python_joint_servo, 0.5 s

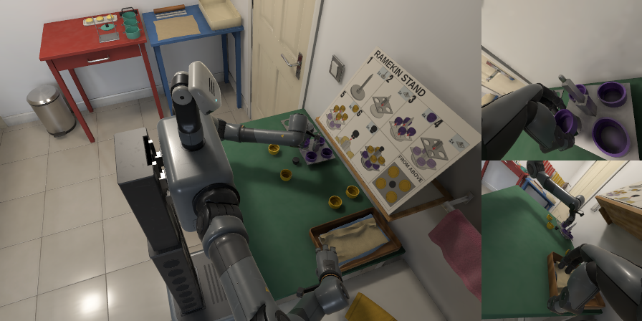R joints -25 107 -29 123 11 24 34, 377 -293 96, 21 18 -96, 39 89 25, 58, tips 17 10 124, 27 84 125, 6 84 124, -16 84 121. L joints 16 30 -28 100 -3 -90 74, 585 277 76, 1 2 -100, -73 -68 -2, 47, tips 17 -15 123, 26 -78 125, 6 -78 125, -15 -72 121. Torso joints 720. Base. Camera 5 -607 1148, 18 62 -77, 95 -30 -1
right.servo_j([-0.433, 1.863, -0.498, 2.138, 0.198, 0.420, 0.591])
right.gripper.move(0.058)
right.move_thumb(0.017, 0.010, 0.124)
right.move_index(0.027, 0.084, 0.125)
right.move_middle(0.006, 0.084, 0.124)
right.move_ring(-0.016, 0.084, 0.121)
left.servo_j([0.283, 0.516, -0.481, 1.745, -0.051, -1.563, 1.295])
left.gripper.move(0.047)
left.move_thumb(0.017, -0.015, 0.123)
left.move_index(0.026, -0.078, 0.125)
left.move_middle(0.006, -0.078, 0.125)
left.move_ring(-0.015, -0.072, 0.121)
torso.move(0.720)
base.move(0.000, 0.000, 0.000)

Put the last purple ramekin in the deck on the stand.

right.servo_j([-0.435, 1.864, -0.497, 2.139, 0.200, 0.420, 0.588])
left.servo_j([0.290, 0.507, -0.491, 1.709, -0.057, -1.538, 1.303])
left.gripper.move(0.031)
left.move_thumb(0.017, -0.023, 0.123)
left.move_index(0.026, -0.073, 0.124)
left.move_middle(0.006, -0.075, 0.125)
